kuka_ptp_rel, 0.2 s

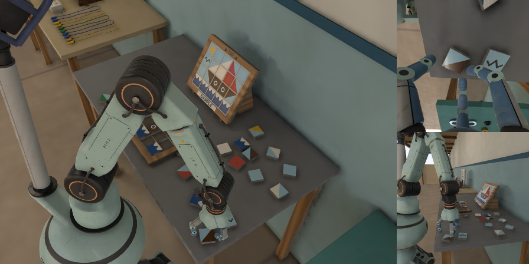R joints 63 19 132 16 26 -32, 138 -320 47, -1 0 -100, 70 -72 0, 49, tips 0 -63 147, 15 9 147, -15 9 146. Torso joints 270. Base. Camera -298 -577 1074, 54 40 -74, 60 -80 1

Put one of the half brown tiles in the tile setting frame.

PTP_REL {A1 -0.46, A2 1.78, A3 -0.60, A4 0.67, A5 -1.21, A6 -0.29}
GRIP(49.5)
